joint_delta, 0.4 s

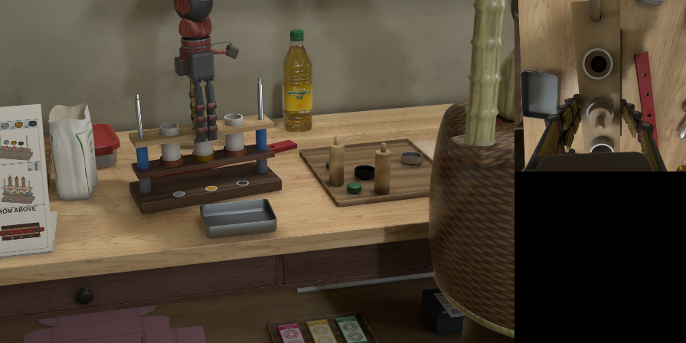R joints -32 45 24 62 0 48 -51, 645 384 161, -1 0 -100, 99 -12 0, 67. Torso joints 329. Camera -885 1020 742, 82 -42 -39, -46 -89 -3

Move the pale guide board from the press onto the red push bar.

R500470491511500527500491
